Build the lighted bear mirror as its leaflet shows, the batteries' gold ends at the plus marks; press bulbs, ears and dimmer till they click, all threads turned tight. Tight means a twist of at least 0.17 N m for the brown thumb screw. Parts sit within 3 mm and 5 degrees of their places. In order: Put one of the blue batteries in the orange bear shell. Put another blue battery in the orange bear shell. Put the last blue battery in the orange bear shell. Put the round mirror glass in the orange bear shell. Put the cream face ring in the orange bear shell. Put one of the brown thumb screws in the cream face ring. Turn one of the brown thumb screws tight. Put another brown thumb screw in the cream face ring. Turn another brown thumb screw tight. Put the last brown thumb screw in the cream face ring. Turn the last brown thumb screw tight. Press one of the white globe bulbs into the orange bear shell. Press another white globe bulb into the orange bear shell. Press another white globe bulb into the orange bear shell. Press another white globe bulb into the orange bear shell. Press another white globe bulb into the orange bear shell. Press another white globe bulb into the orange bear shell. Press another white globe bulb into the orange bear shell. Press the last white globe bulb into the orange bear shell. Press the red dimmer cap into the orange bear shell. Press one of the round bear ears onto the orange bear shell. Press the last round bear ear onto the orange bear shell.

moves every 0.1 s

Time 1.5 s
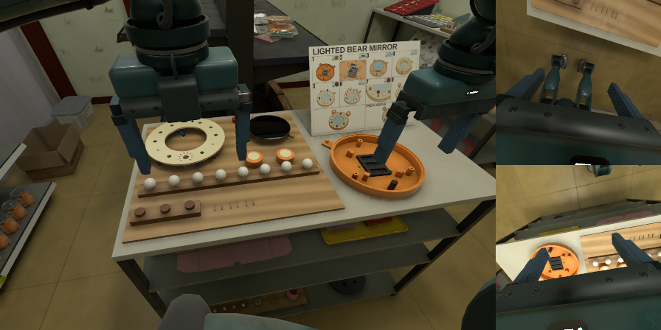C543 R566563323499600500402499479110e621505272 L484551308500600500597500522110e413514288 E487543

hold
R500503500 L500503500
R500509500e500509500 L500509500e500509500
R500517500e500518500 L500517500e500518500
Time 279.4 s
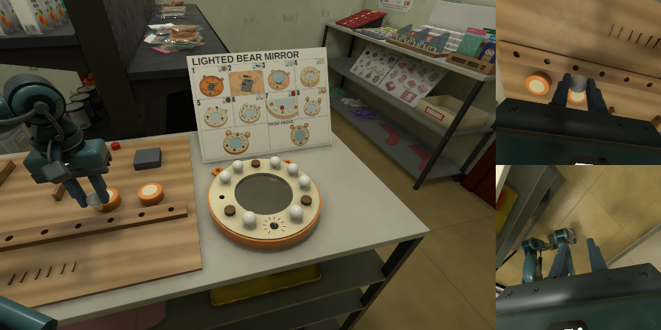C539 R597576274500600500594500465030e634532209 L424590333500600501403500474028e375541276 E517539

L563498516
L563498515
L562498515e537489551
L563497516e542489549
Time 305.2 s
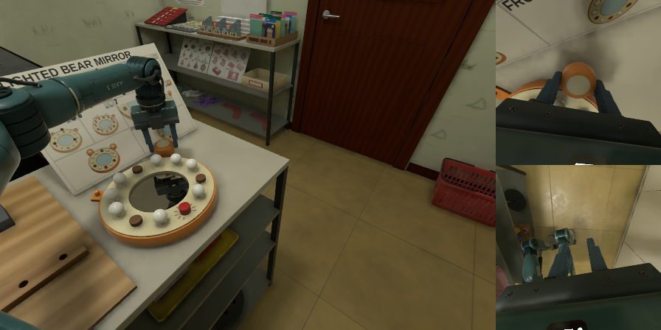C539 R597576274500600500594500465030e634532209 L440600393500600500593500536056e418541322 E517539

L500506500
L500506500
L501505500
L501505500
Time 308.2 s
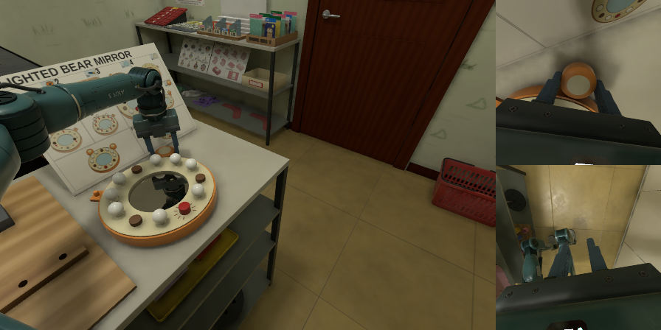C539 R597576274500600500594500465030e634532209 L440606393501600501593498537059e417542322 E517539

L499501500500500500500
hold
L500499499
L500490499
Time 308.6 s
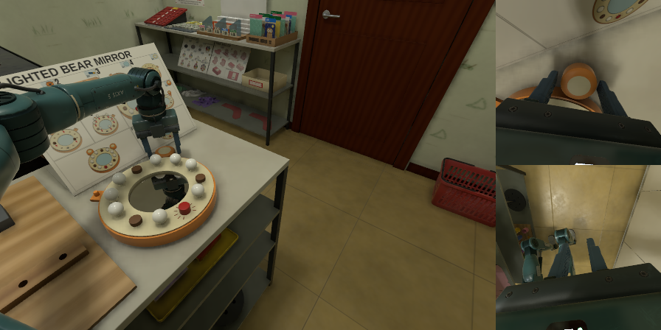C539 R597576274500600500594500465030e634532209 L440606393502600501593498537069e417542322 E517539

L498480498
L492472488
L485470476500499500503
L476477462499497500500
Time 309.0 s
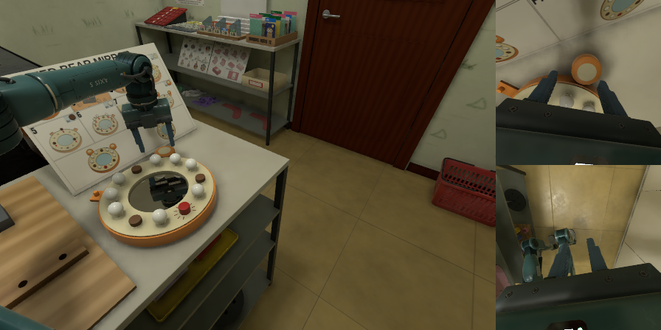C539 R597576274500600500594500465030e634532209 L436595388501600501593498537072e409537317 E517539

L470487451499494499500
L467494446499492499500
L466497445499491500500
L467499446499491500500
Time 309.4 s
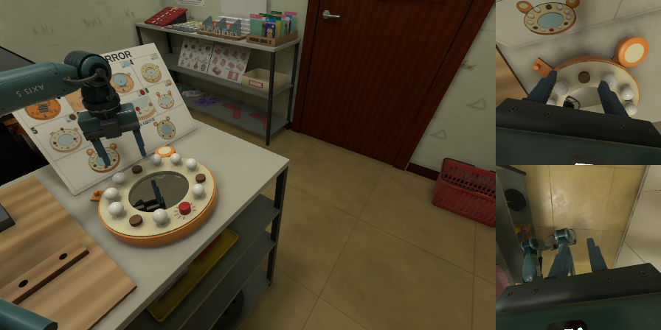C539 R597576274500600500594500465030e634532209 L423591367501600501588498547072e388537299 E517539

L466500446499491500500
L466501445499490500500
L466501445499490500500
L466501445499490500500
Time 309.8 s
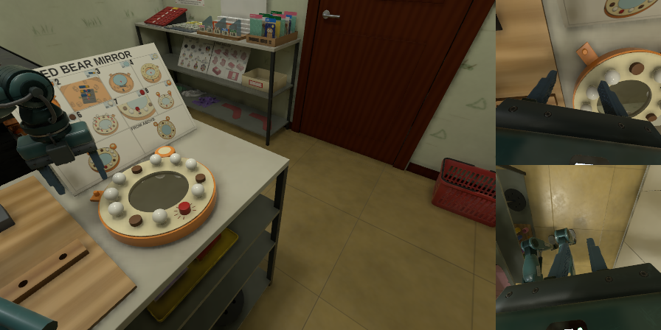C539 R597576274500600500594500465030e634532209 L408591344501600502581498559072e374541276 E517539

L466501445499490499500e487513440
L466501445499490499500e492515439
L466501446499490500500e497514437
L466501446499491500500e503512438
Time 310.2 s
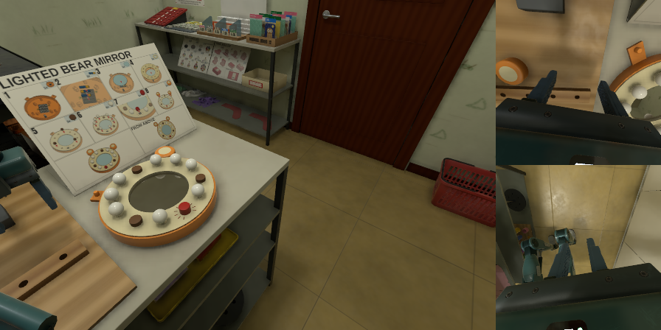C539 R597576274500600500594500465030e634532209 L394591321501600502572498570072e370547249 E517539

L466501446499491500500e508510438
L467504448499492500500e512499441
L469508452499493500500
L477514464499495500500
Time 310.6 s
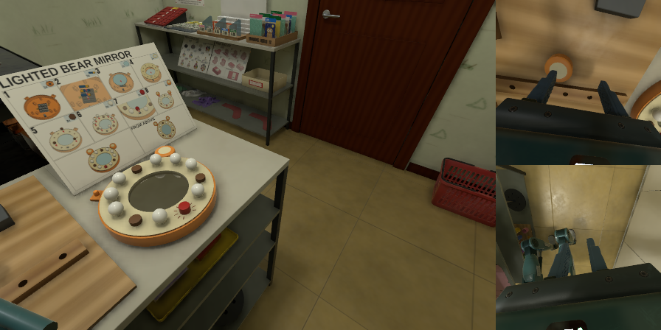C539 R597576274500600500594500465030e634532210 L380593298501600501563498578072e375548223 E517539

L486518478
L494513490499499501500
L498505497
hold
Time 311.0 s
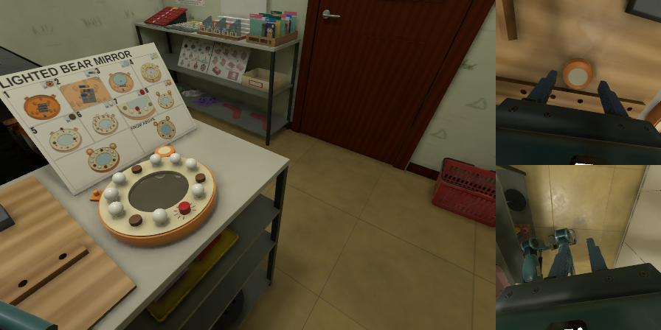C539 R597576274500600500594500465030e634532209 L376598292500600501561499579072e378548217 E517539

hold
L500509500
L501517500
L501519500e501505499
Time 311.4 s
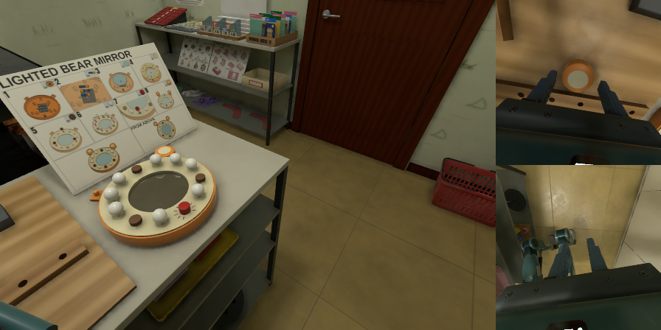C539 R597576274500600500594500465030e634532209 L376602292500600500561500580072e378548217 E517539

L501516500
L500509500
L500503500
hold
L500500500500500500460
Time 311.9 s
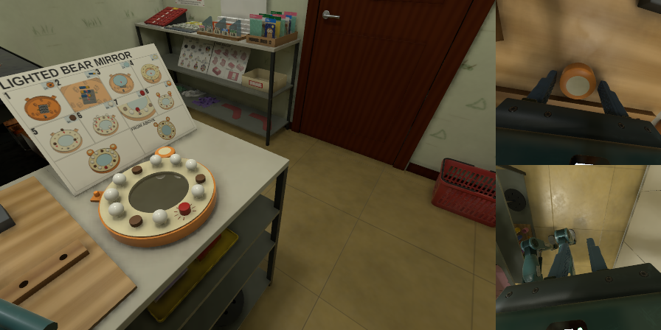C539 R597576274500600500594500465030e634532209 L376607292500600500561500580072e378550217 E517539

L500499500500500499460
L500499500500500499460
L500500500500500500460
L500500500500500500490
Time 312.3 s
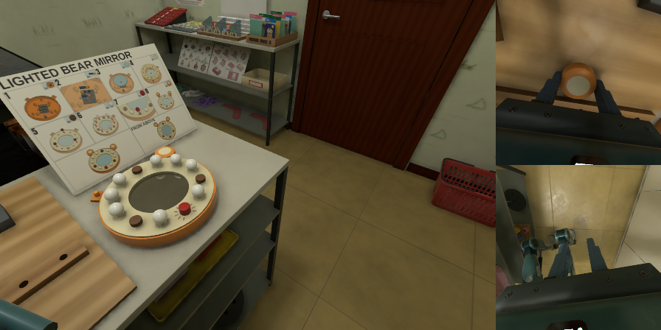C539 R597576274500600500594500465030e634532209 L376607292501600500561499580057e378550217 E517539

L500500500500500500490
L500500500500500500490
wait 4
L500492500
L501484503
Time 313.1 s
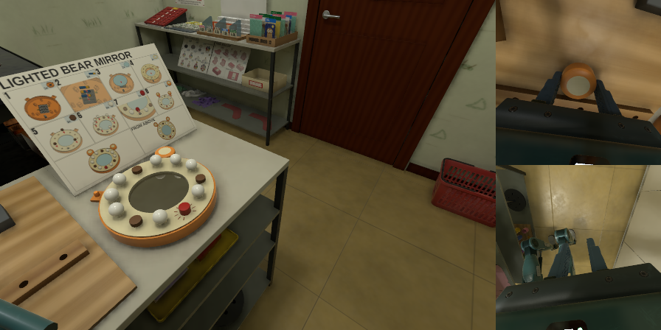C539 R597576274500600500594500465030e634532209 L376604292501600500561499580057e378549217 E517539

L507480517500497500500e492498517
L515480532500495500500e487500533
L522484546500491499500e484498549
L526490554500488500500e484493558
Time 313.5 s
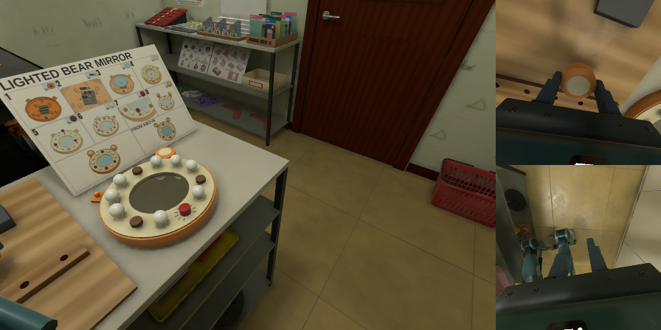C539 R597577274500600500594500465030e634532209 L383597308501600501552499585057e373549230 E517539

L528495557500486500500e489493565
L529495557500484500500e495493564
L528494557500484500500e501490564
L528496557500484500500
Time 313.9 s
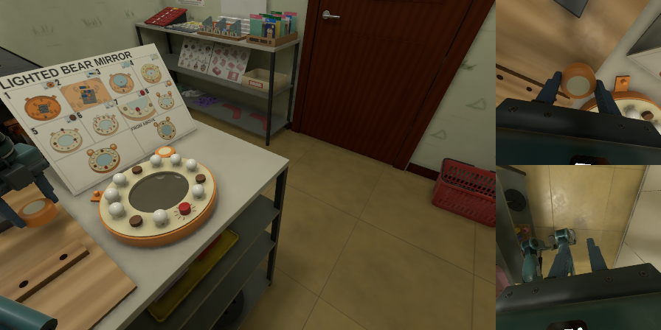C539 R597576274500600500594500465030e634532209 L396594333501600500531500595057e371544258 E517539

L528497556501485500500
L526499554501487500500
L521505543501491500500
L513511529501494500500
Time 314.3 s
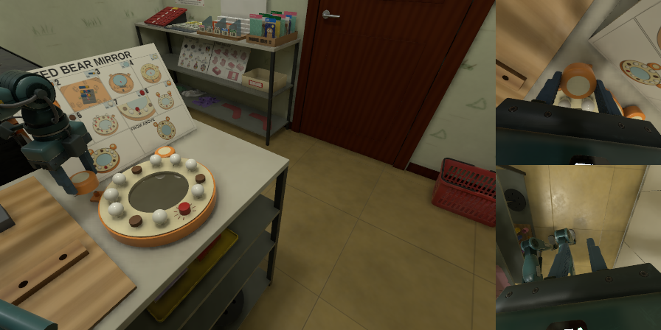C539 R597576274500600500594500465030e634532209 L405595352502600500516500599057e377540282 E517539

L505509513
L501504504
hold
hold
L498503499
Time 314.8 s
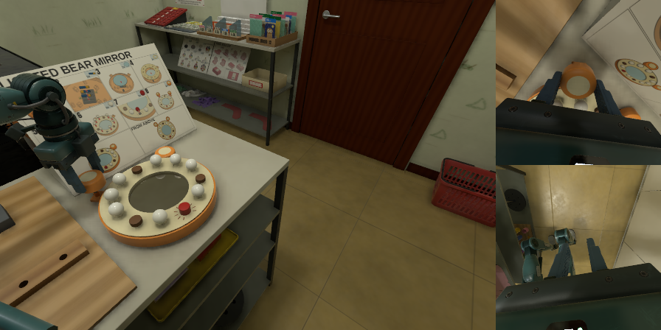C539 R597576274500600500594500465030e634532209 L407597355502600501513499599057e378540285 E517539

L496506499
L497507499
L499507500
L500506500
